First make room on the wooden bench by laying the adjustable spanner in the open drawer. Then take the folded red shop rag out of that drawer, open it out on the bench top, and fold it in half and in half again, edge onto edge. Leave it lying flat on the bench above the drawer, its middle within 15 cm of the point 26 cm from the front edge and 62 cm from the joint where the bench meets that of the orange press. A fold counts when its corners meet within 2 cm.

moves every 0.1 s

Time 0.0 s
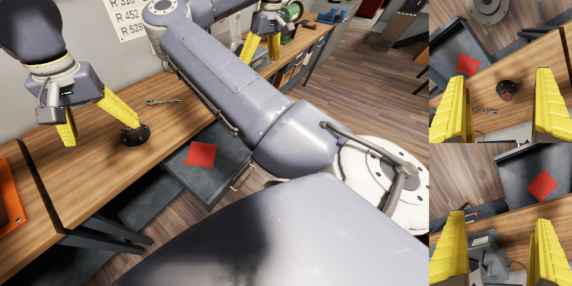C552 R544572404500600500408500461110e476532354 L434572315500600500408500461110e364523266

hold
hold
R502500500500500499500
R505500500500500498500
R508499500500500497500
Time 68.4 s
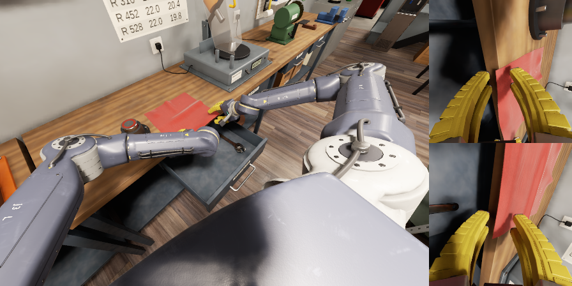C552 R501644408438564545448423539042e611567357 L460643363444565552452424544035e416582301

R501498499500500500464
R500497500 L500499500
hold
hold
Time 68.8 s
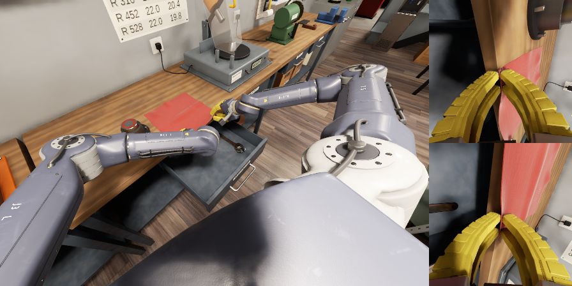C552 R501642408438564545448423538001e612568356 L460643363444564552452424544001e416582301

L500500500
hold
hold
hold
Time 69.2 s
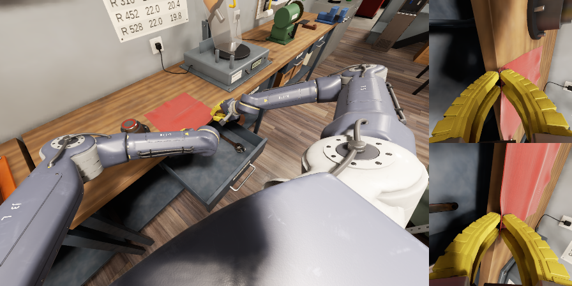C552 R501642408438564545448423538001e612568356 L460642363444565552452424544001e416582301

hold
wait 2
R501486500499501498500 L501486500498500499500
R501469499497502496500 L501470499496500497500
R501454499495502494500 L502455499495500494500
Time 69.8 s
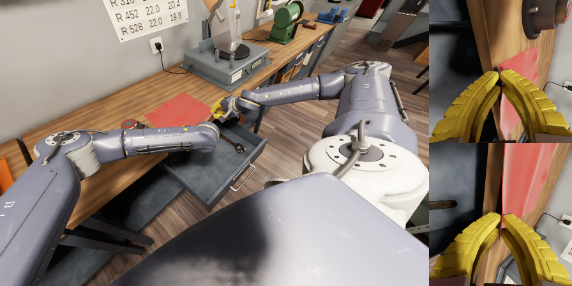C552 R502639408440566545448425540001e613564356 L460639363444566551452425545001e415577302

R502448498494502492500 L502448499494500493500
R502445498494502492500 L503443498493500493500e490458504
R503444496494502492500 L504443497493500493500e492457502
R504444495493502492500 L504444497493500493500e494455501
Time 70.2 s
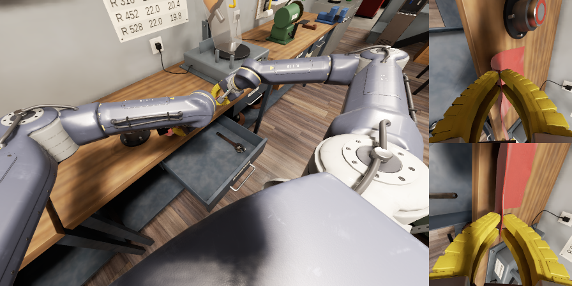C552 R502617407448575541442434547001e614556356 L461617362452575544445434551000e410560304

R506443494493502492500 L506444495493500493500e497454500
R508443493494502492500 L509444493493499493500e499454499
R509444492494502492500 L510445492493499493500e501454498
R509445492494503492500 L511446492493500493500e502454496
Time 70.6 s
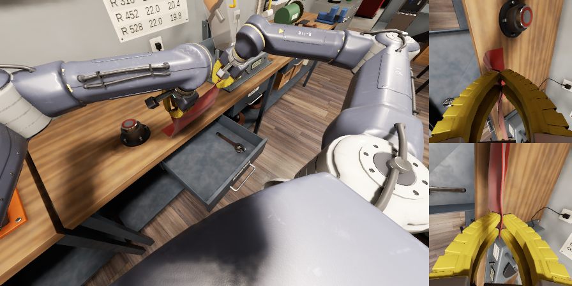C552 R506593404458583536437445554001e612548357 L464593359460584536438446557000e409541303

R509447492494503492500 L510448492494500493500e502457495
R507456493495502493500 L508457493495500494500e503466495
R505468495496501495500 L505469495496500496500e503476496
R503484498 L502484498
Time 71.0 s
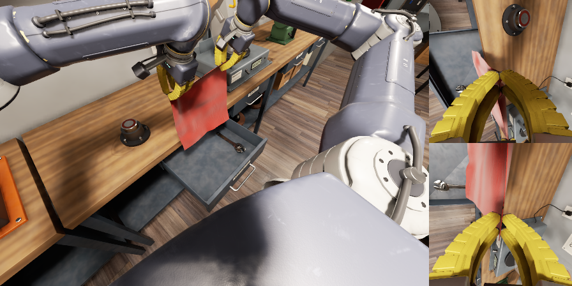C552 R509572400468590529433456560001e608540360 L468572356468590529434457562000e410526301

R501494500499501499500
hold
hold
hold
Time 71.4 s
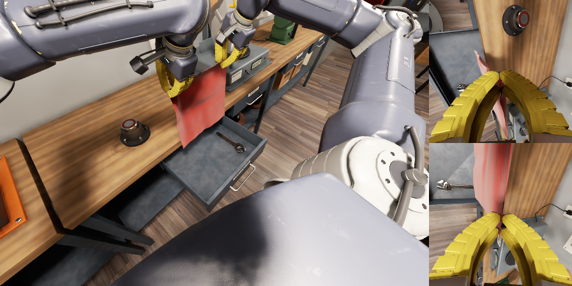C552 R509571400469591529433458561001e608539360 L468571356469591528434458562000e410525301

hold
hold
hold
hold
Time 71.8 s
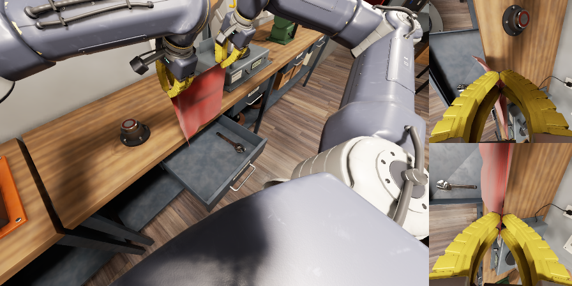C552 R509571400469591529433458561001e608540360 L468571356468591528434458562000e410525301

hold
hold
hold
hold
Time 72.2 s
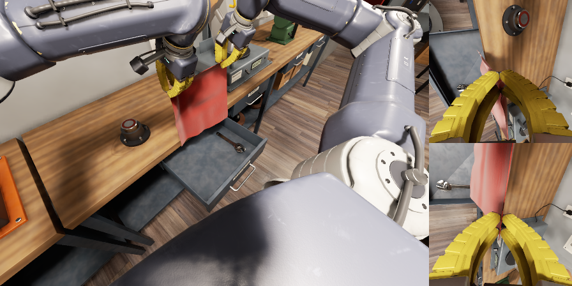C552 R509571400469591529433458561001e608540360 L468571356468591528434458562000e410525301

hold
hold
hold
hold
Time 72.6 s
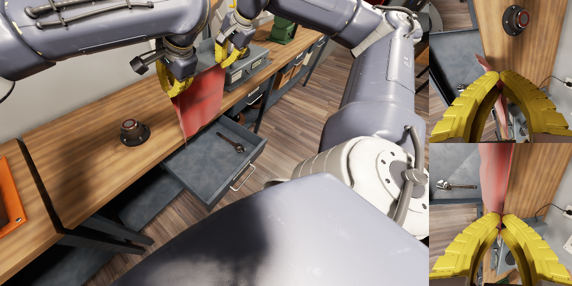C552 R509571400469591529433458561001e608540360 L468571356468591528434458562000e410525301

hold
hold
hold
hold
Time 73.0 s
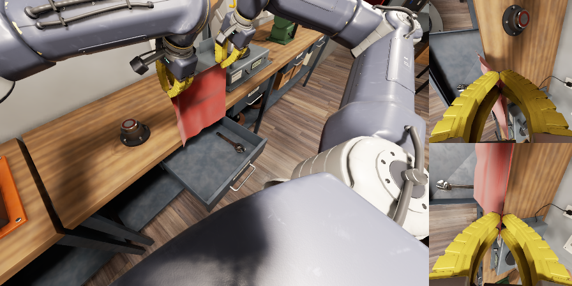C552 R509571400469591529433458561001e608540360 L468571356468591528434458562000e410525301

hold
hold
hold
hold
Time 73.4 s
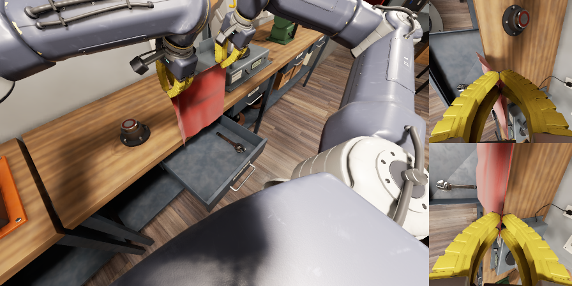C552 R509571400469591529433458561001e608540360 L468571356468591528434458562000e410525301

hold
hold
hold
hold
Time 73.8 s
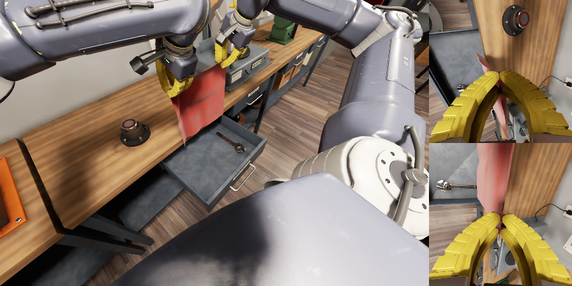C552 R509571400469591529433458561001e608540360 L468571356468591528434458562000e410525301

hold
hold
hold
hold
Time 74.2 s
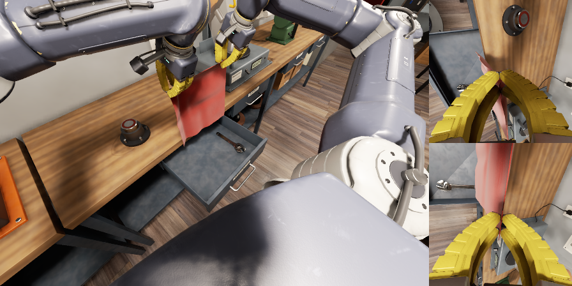C552 R509571400469591529433458561001e608540360 L468571356468591528434458562000e410525301

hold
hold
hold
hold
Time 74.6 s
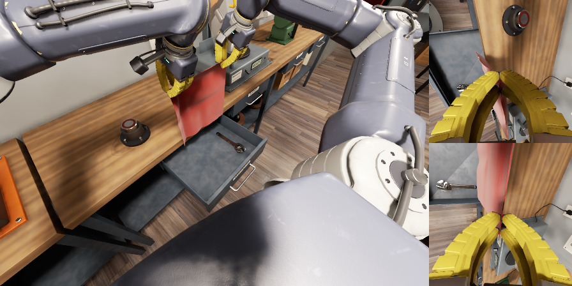C552 R509571400469591529433458561001e608540360 L468571356468591528434458562000e410525301

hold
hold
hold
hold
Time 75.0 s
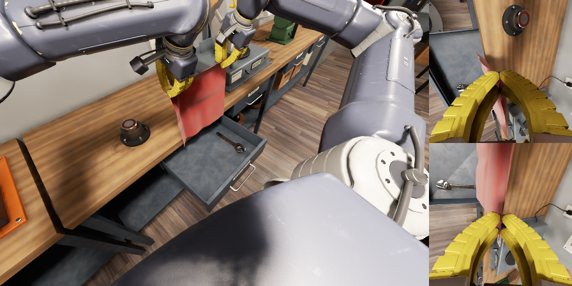C552 R509571400469591529433458561001e608540360 L468571356468591528434458562000e410525301

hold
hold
R498514503 L498513502
R495528505500500499500 L495527505499500499500
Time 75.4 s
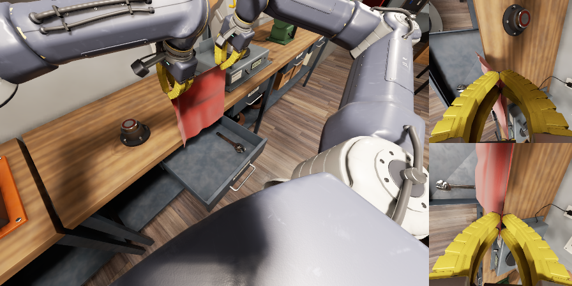C552 R509574401469591529433458561001e608540360 L468574356469591528434458562000e410527301

R492538508499500499500 L491538508e493537504
R489539510499500499500 L488539510499500499500e492542503
R485535514499500499500 L484535514500500499500e491541501
R480530518499500499500 L480530518500500499500e491538499
